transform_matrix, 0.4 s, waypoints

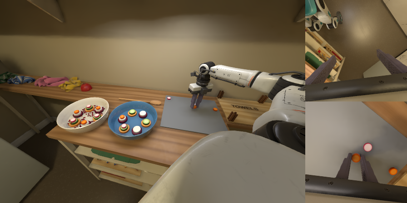R 324 -627 891, 0 -1 -100, -49 -87 1, 27. L 304 447 1235, 0 0 -100, 0 100 0, 128. Base. Head -43 38. Camera 133 -59 1338, 58 -54 -61, -68 -73 0
right matrix: 0.870 -0.493 -0.001 0.324 -0.493 -0.870 -0.007 -0.627 0.002 0.007 -1.000 0.891; gripper: 0.027
left matrix: -1.000 -0.002 0.001 0.304 -0.002 1.000 0.000 0.447 -0.001 0.000 -1.000 1.235; gripper: 0.128
base: 0.000 0.000 0.000
head: -0.752 0.660

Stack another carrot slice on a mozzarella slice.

right matrix: 0.870 -0.493 -0.004 0.346 -0.493 -0.870 -0.007 -0.557 0.000 0.009 -1.000 0.937; gripper: 0.026
left matrix: -1.000 -0.001 0.001 0.304 -0.001 1.000 0.000 0.447 -0.001 0.000 -1.000 1.235
head: -0.750 0.660
